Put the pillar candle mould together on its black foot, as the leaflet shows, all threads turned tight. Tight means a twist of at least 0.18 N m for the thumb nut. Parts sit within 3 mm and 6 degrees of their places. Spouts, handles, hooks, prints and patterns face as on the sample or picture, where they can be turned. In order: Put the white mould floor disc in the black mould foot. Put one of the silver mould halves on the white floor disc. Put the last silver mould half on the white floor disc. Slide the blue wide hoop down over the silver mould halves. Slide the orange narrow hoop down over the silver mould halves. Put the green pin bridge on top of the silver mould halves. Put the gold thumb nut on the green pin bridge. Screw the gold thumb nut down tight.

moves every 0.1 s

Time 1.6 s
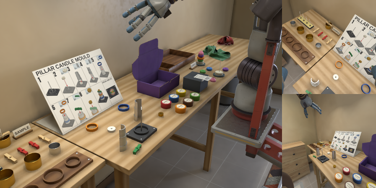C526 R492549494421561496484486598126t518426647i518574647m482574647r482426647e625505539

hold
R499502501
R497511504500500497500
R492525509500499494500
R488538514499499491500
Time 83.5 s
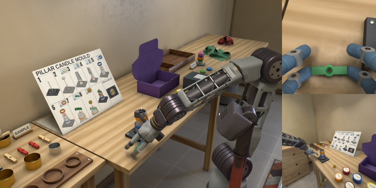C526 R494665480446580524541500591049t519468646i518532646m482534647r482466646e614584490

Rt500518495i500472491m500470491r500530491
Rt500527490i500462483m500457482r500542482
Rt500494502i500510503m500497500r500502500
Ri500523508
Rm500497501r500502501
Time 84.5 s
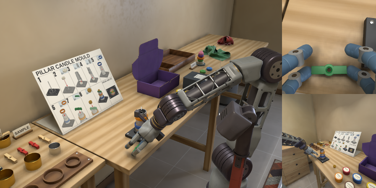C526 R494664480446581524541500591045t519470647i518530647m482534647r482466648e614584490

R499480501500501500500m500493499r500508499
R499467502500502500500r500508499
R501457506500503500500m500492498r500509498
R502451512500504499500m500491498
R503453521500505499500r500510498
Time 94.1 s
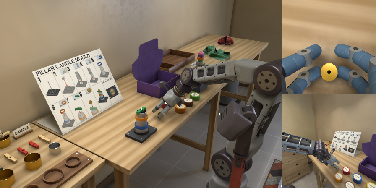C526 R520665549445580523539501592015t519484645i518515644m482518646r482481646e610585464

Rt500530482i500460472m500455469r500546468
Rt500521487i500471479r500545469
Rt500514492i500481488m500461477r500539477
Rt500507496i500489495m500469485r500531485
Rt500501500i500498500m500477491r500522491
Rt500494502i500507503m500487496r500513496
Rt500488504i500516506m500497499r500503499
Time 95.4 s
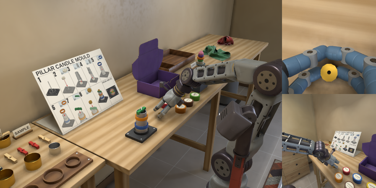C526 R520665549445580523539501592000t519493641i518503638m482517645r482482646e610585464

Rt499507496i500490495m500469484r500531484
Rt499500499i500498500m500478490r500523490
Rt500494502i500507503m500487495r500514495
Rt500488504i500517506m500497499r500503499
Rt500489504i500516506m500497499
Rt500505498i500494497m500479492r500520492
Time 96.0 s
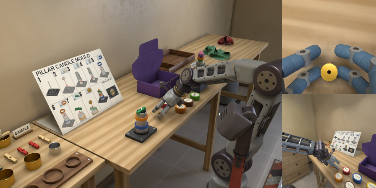C526 R520665549445580523539501592020t518481645i518517645m482518646r482481646e610585464

Rt500523488i500469482m500463479r500538479
Rt500530482i500460472m500454468r500546468
Rt500520488i500474481m500455469r500545469
Rt500513493i500483490m500461477r500539477
Rt500507497i500491496m500469484r500531484
Rt500500499i500499500m500477490r500523490
Rt500494502i500508503m500487495r500513495
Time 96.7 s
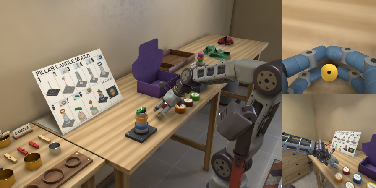C526 R520665549445580523539501592000t518491640i518504639m482517646r482482646e610585464

Rt500487504i500517506m500497499r500503499
Rt500489504i500516506m500497499r500503499
Rt500506498i500493497m500479491r500521491
Rt500524489i500469482m500462479r500538479
Rt500530483i500460473m500454469r500546469
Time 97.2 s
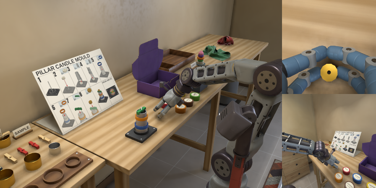C526 R520665549445580523539501592000t518493640i518503638m482517645r482482645e610585464

Rt500519488i500474481
Rt500513493i500483490m500462477r500539477
Rt500506497i500491496m500469484r500532484
Rt500500499i500499500m500478490r500523490
Rt500493502i500508504m500487495r500514495
Rt500487504i500517507m500497499r500504499
Rt500489505i500516507m500498500r500503500
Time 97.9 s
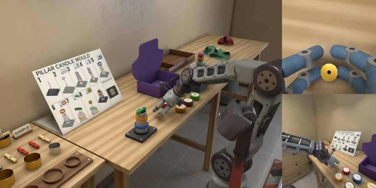C526 R520665549445580523539501592015t518483643i518513644m482518646r482481646e610585464

Rt500506498i500493496m500479491r500521491
Rt500524488i500468480m500462478r500538478
Rt500530482i500460471m500454468r500546468
Rt500519489i500475483m500456470r500544470
Rt500512494i500485492m500463479r500537479
Rt500505497i500493497m500471485r500530485
Rt500499500i500501501m500479491r500521491
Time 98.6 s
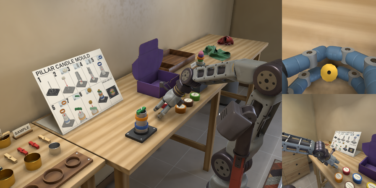C526 R520665549445580523539501592000t518492640i518503638m482517645r482482645e610585464

Rt500492503i500510505m500489496r500512496
Rt500487505i500518508m500498500r500502500
R500497500t500494503i500509504m500491497r500509497
R500491500t500513495i500484491m500472487r500528487
R498480497t500529484i500463475m500457472r500543472
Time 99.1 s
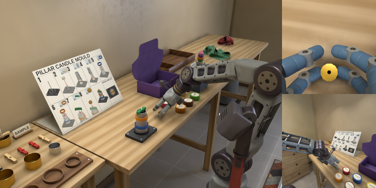C526 R520663549445581523539501592000t518491641i518505639m482517645r482482646e610585464

R495468491500499500500t500527484i500465475m500455469r500546469
R491460482500498500500t500517490i500478485m500457472r500543472
R486461472t500510494i500486492m500464480r500536480
R482464463500498500500t500504498i500494498m500472487r500528487
R480468459500498501500t500497500i500502502m500481492r500519492
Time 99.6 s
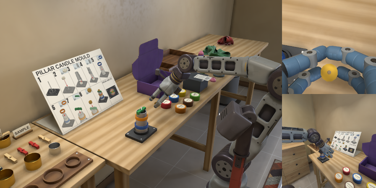C526 R514643535445581522537500593000t518492641i518503639m482517645r482483646e620588462

R480469457500498501500t500491503i500511505m500490497r500509497
R479470457499498500500t500487505i500518507m500497500r500502500
R479472458499498500500t500495502i500509503m500491497r500509497
R481475460499498501500t500514494i500483491m500472486r500529486
R485482467t500529484i500462475m500457472r500544472
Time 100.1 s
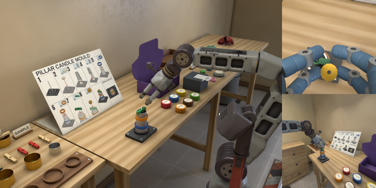C526 R504629513444580520534500594000t518491641i518505639m482517645r482482646e629589473

R491497480t500526485i500465476m500455469r500546469
R495506491t500516490i500477485m500457472r500543472
Rt500510495i500486492m500464480r500536480
R500501499t500504498i500494498m500472487r500528487
Rt500497501i500502502m500481492r500519492
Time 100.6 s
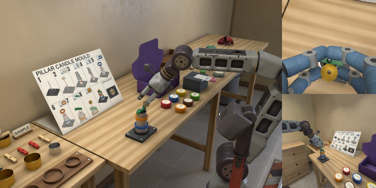C526 R503630509444580520534501594000t518492641i518503639m482517646r482483646e629589477

R500500500t500491503i500511505m500490497r500509497
Rt500487504i500517506m500497499r500502499
Rt500496502i500507503m500489497r500511497
Rt500515493i500482490m500471485r500530485
Rt500530484i500462475m500456471r500545471
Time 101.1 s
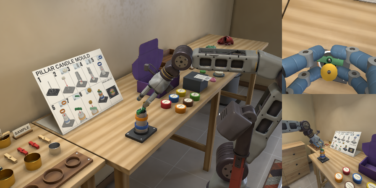C526 R502630509444580520534501594000t518492640i518504639m482517645r482482646e629589477

Rt500526485i500466476m500455469r500546469
Rt500516491i500478485m500458473r500542472
Rt500509495i500486492m500465481r500535480
Rt500503498i500494497m500473487r500527487
Rt500497501i500503502m500482493r500518493
Rt500490503i500512505m500491497r500508497
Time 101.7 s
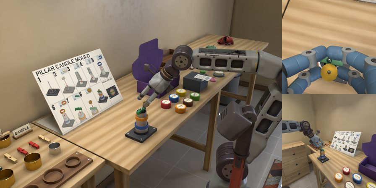C526 R502630509444580520534501594000t518490641i518505640m482518646r482482646e629589477

Rt500487505i500517507m500498500r500502500
Rt500496502i500506502m500489496r500511496
Rt500515493i500480489m500470485r500530485
Rt500530483i500461473m500456470r500545470
Rt500526485i500466477m500455469r500546469
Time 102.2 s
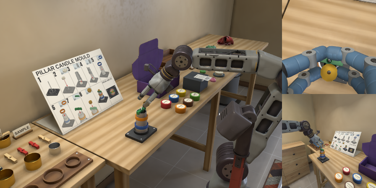C526 R502630509444580520534501594000t518493640i518502637m482517645r482483645e629589477

Rt500515491i500480487m500459474r500541474
Rt500509495i500488494m500467482r500534482
Rt500502499i500496499m500475489r500525489
Rt500496502i500505503m500484494r500516494
Rt500489504i500514506m500494498r500507498
Rt500488504i500517506m500498499r500503499
Rt500500499i500501501m500485495r500515495
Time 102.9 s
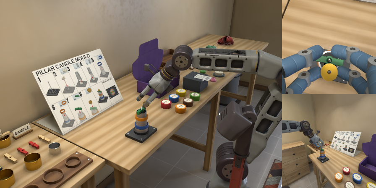C526 R502630509444580520534501594015t518483644i518514644m482519646r482482646e629589477

Rt500519491i500476487m500467483r500533483
Rt500531482i500460471m500454468r500546468
Rt500523487i500469478m500455469r500545469
Rt500513493i500480488m500460476r500539476
R498500501t500507496i500489494m500468483r500532483
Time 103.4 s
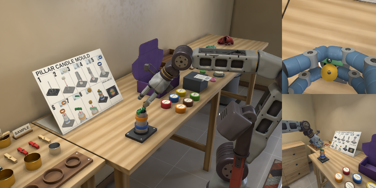C526 R502630509444580520534501594000t518493640i518503638m482517645r482483645e629589477

R494501503t500501500i500497499m500476490r500523490
R490502504t500494503i500506503m500485495r500514495
R489502505t500488505i500515506m500495499r500504499
R491502504t500488504i500515506m500497499r500502499
R496502502t500503498i500496498m500481492r500518492
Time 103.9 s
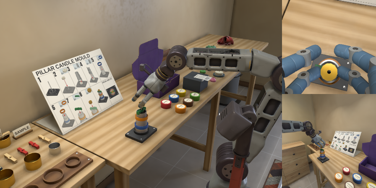C526 R498631511444580519534501594019t518481645i518516645m482518646r482481646e625587477

R499502500t500522489i500472483m500464480r500536480
R500504500t500530482i500460472m500454468r500546469
R500505500t500521488i500472481m500455469
R500506500t500513493i500481489m500461476r500540477
R500506500t500507496i500490495m500468483r500532484
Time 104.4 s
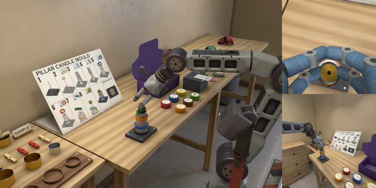C526 R498633511444580520534501594000t518493640i518503638m482517645r482483645e625587477

R501505500t500501499i500498499m500476489r500524490
R501504500t500494502i500507503m500486495r500515495
Rt500488505i500516507m500496499r500505499
Rt500488504i500516506m500498499r500503499
Rt500504498i500495498m500481492r500519492
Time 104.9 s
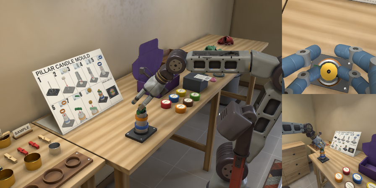C526 R498634511443580520534501594020t518481644i518517645m482518646r482481646e625587477

Rt500523489i500471483m500464480r500537480
Rt500531482i500460472m500455469r500546468
Rt500520488i500473480r500546469
Rt500513493i500482489m500462477r500539477
Rt500506497i500490495m500469484r500532484
Rt500500499i500499500m500478490r500523490
Rt500494503i500507504m500487496r500514496
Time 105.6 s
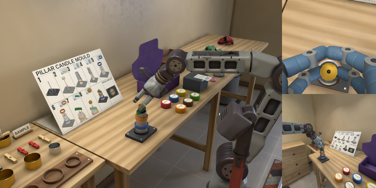C526 R498634511443580520534501594000t518492640i518503639m482517645r482482646e625587477

Rt500487505i500517507m500497500r500504499
Rm500498499r500503499
Rt500492503i500512504m500499500r500501500
Rt500494501i500509502m500503500r500498500
Rt500493501i500508501m500507500r500495500
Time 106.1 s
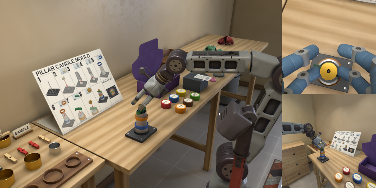C526 R498634511444580520534501594027t518478646i518521646m482519646r482480646e625587477

R500501500m500507501r500494500
hold
Rt500500501r500498500
Rt500501500m500501500
Rt500501500
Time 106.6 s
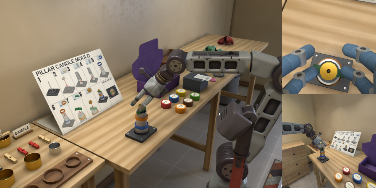C526 R498634511444580520534501594038t518473647i518527646m482525647r482474646e625587477

Ri500499500
hold
R500500500500500499500t500501500m500499500r500501500
R500500499498500494500t500502500i500497500m500497500r500503500
R500500499495500487500t500509497i500487496m500486496r500514496
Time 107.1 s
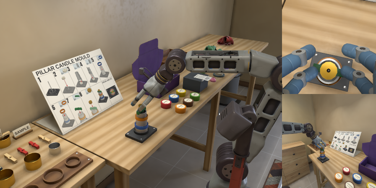C526 R498634511445581519534501594036t518474646i518526646m482525647r482475646e623587478

R502501499493499480500t500518494i500475491m500475490r500525491
R504502498492497474500t500500501i500499500m500501500r500499500
R506502497492492473500t500493503i500510504m500509503r500491503
R508502498493487474500m500513504r500487504
R508502500495477478500m500507502r500494502
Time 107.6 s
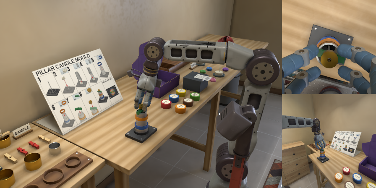C526 R502636510485599505523499597028t518477646i518521646m482523647r482477647e602583482

R507502502497467484500m500501500r500499500
R504501505499456492500i500501500
R501500507500448497500
R498500508500445499500
R496500507500444500500
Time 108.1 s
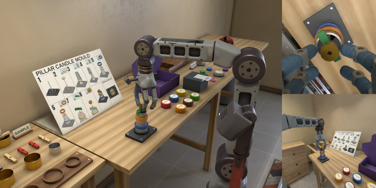C526 R504636512500600500445500584032t518476647i518524647m482524647r482476647e594582485

R494500506500443500500
R493500505501443500500
R492501503501443500500
R491500501500443501500
R491500499500443500500
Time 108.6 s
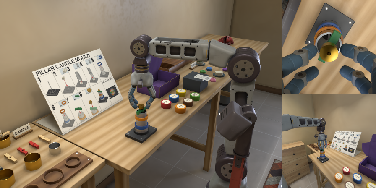C526 R500636514500600500400500494032t518476647i518524647m482524647r482476647e590582486

R492500498500443500500
R493500496500443500500
R493500495500443500500
R494500493500443500500
R496500492500444500500
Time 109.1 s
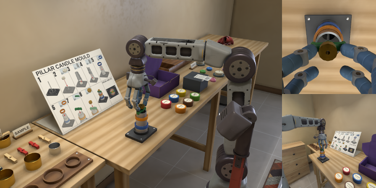C526 R496636512500600500455500411032t518476647i518524647m482524647r482476647e586582487

R499500492500444501500
R500500491500443501500
R501500491501443500500
R503500492501443500500
R505500493500443500500
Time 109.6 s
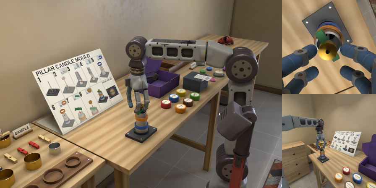C526 R496636508500600500545500411032t518476647i518524647m482524647r482476647e588582486

R506500494500446500500
R504500497500464500500
R502500499
hold
R500500500500500500500
